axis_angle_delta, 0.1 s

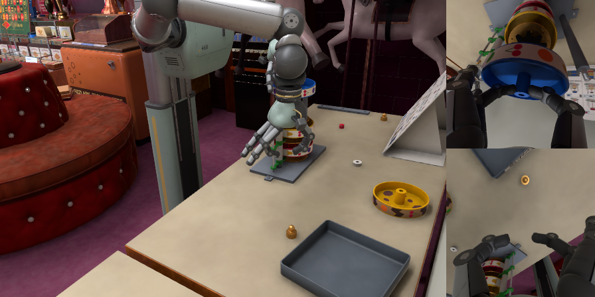R 594 -344 975, -2 -1 -100, -65 -76 2, 34, tips 0 -26 129, 23 102 129, 0 25 130, -23 102 129. L 467 -45 1069, 47 -23 -85, 28 95 -10, 17, tips 0 21 130, 23 -78 145, 0 -14 131, -23 -78 145. Base. Camera 942 -1076 1385, -54 73 -43, 82 57 -6

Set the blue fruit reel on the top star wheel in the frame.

right position: 0.0 0.0 0.0; rotation: -0.99 -0.12 0.06 0.1; gripper: 3.4; thumb: 0.0 0.0 0.0; index: 0.0 0.0 0.0; middle: 0.0 0.0 0.0; ring: 0.0 0.0 0.0
left position: -0.1 0.1 -0.5; rotation: 0.01 0.01 -1.00 7.0; gripper: 0.2; thumb: 0.0 -2.0 -1.3; index: 0.0 0.0 0.0; middle: 0.0 2.8 -2.1; ring: 0.0 0.0 0.0
base: 0.0 0.0 0.0
